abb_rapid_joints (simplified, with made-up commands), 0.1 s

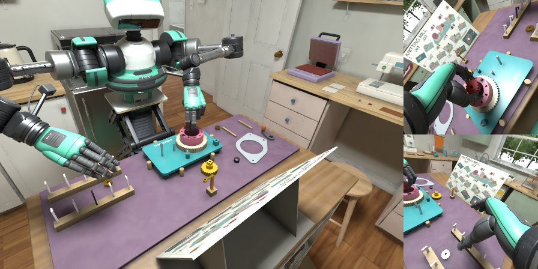R joints 129 79 -120 90 138 -52 -25, 524 -329 177, -1 46 -89, 88 42 21, 96, tips 15 -12 123, 21 104 125, 4 106 126, -13 106 122, -27 101 104. L joints 110 38 -94 117 70 -67 58, 459 3 141, 0 0 -100, -89 45 0, 30, tips 15 -25 124, 24 -71 125, 6 -70 125, -10 -42 56, -22 -41 51. Torso joints 226. Base. Camera 1005 -380 558, -64 52 -57, 61 79 4
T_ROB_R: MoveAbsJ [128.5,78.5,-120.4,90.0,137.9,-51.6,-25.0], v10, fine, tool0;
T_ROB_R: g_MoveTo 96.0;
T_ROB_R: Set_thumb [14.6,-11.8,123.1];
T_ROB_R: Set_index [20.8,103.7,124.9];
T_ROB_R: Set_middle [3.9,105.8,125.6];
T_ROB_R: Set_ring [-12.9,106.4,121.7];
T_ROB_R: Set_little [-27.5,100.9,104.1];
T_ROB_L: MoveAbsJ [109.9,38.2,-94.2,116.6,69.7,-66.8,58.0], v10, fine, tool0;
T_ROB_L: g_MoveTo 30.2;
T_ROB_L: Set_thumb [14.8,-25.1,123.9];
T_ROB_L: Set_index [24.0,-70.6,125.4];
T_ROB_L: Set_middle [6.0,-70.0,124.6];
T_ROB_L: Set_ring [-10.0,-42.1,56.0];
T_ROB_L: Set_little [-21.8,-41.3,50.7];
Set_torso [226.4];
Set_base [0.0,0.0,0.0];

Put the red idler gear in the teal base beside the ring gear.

T_ROB_R: MoveAbsJ [128.6,78.6,-120.3,90.1,137.9,-51.7,-24.9], v10, fine, tool0;
T_ROB_R: Set_thumb [14.7,-11.9,123.7];
T_ROB_R: Set_index [20.9,105.4,125.0];
T_ROB_R: Set_middle [3.9,105.1,125.6];
T_ROB_R: Set_little [-27.6,104.2,102.0];
T_ROB_L: MoveAbsJ [109.2,28.4,-94.6,110.8,67.5,-67.9,63.1], v400, fine, tool0;
T_ROB_L: g_MoveTo 15.5;
T_ROB_L: Set_thumb [17.8,-44.1,118.9];
T_ROB_L: Set_index [22.6,-59.3,122.9];
T_ROB_L: Set_middle [6.0,-61.0,122.6];
T_ROB_L: Set_ring [-10.1,-42.7,56.0];
T_ROB_L: Set_little [-21.0,-40.5,51.4];
Set_base [0.0,-0.1,0.0];
